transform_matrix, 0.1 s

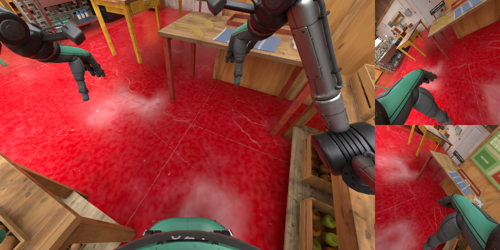R 512 -132 1089, 0 0 -100, 100 0 0, 96, tips 15 -12 123, 21 106 124, 4 106 125, -13 107 122, -28 104 102. L 496 289 1047, 0 0 -100, -100 0 0, 96, tips 15 12 123, 21 -106 124, 4 -106 125, -12 -107 122, -28 -104 102. Base. Head 0 46. Camera 122 0 1316, 62 0 -78, 0 -100 0
right matrix: -0.001 1.000 0.004 0.512 1.000 0.001 -0.001 -0.132 -0.001 0.004 -1.000 1.089; gripper: 0.096; thumb: 0.015 -0.012 0.123; index: 0.021 0.106 0.124; middle: 0.004 0.106 0.125; ring: -0.013 0.107 0.122; little: -0.028 0.104 0.102
left matrix: 0.000 -1.000 0.000 0.496 -1.000 0.000 0.000 0.289 0.000 0.000 -1.000 1.047; gripper: 0.096; thumb: 0.015 0.012 0.123; index: 0.021 -0.106 0.124; middle: 0.004 -0.106 0.125; ring: -0.012 -0.107 0.122; little: -0.028 -0.104 0.102
base: 0.000 0.000 0.000
head: 0.001 0.800

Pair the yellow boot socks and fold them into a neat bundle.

right matrix: -0.001 1.000 0.003 0.512 1.000 0.001 -0.001 -0.132 -0.001 0.003 -1.000 1.088
left matrix: 0.000 -1.000 0.000 0.497 -1.000 0.000 0.000 0.289 0.000 0.000 -1.000 1.046
base: 0.019 -0.002 -0.011
